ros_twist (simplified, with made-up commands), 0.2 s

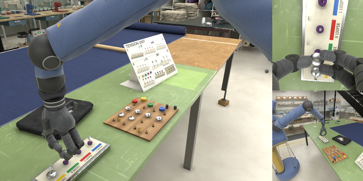R 780 -436 923, 0 0 -100, -99 17 0, 12, tips 0 -22 159, 15 13 161, -15 13 160. Base. Camera 358 16 1422, 31 -85 -43, -94 -35 0

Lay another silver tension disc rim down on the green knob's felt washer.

twist: {linear: {x: -0.006, y: 0.003, z: -0.017}, angular: {x: 0.00, y: 0.00, z: 0.00}}
gripper: {position: 0.000}
thumb: {thumb_x: 0.000, thumb_y: 0.000, thumb_z: 0.000}
index: {index_x: 0.000, index_y: 0.000, index_z: 0.000}
middle: {middle_x: 0.000, middle_y: 0.000, middle_z: 0.000}
cmd_vel: {linear: {x: 0.000, y: 0.000}, angular: {z: 0.00}}
